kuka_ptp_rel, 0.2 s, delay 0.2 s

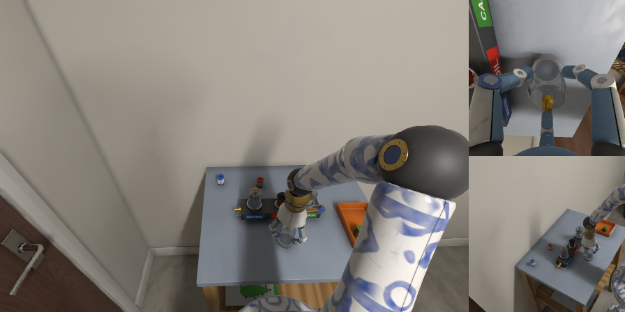R joints 36 29 35 125 -29 34 -136, 424 -42 54, -1 0 -100, -91 42 1, 48, tips 0 -31 146, 29 17 146, -27 16 146. Torso joints 576. Base. Camera 24 148 749, 76 -2 -65, -3 -100 0

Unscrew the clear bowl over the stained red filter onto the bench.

PTP_REL {A1 -0.02, A2 -0.10, A3 -0.02, A4 -0.02, A5 0.14, A6 0.06, A7 0.27}
GRIP(61.8)
SET_thumb({thumb_x 0.0, thumb_y -5.8, thumb_z 0.0})
SET_index({index_x 4.7, index_y 2.7, index_z 0.0})
SET_middle({middle_x -6.0, middle_y 2.7, middle_z 0.0})
